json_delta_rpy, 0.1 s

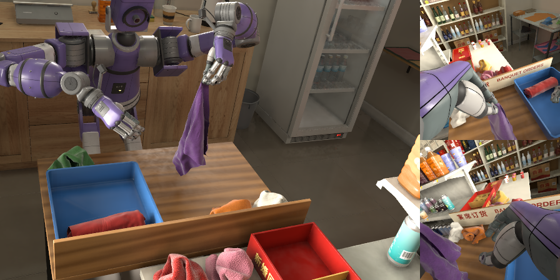R 530 -60 242, 1 82 -58, 100 -1 0, 31, tips 15 24 124, 21 70 125, 4 69 126, -12 70 121. L 532 144 393, 0 -38 -93, -100 1 0, 0, tips 14 -38 125, 20 -50 126, 4 -48 126, -13 -47 121. Base. Camera 1634 -404 927, -75 41 -52, 39 91 16

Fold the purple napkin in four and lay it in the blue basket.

{"left": {"position": {"x": -0.5, "y": -0.6, "z": -1.2}, "rotation": {"roll": 2.4, "pitch": 0.7, "yaw": 2.5}}}
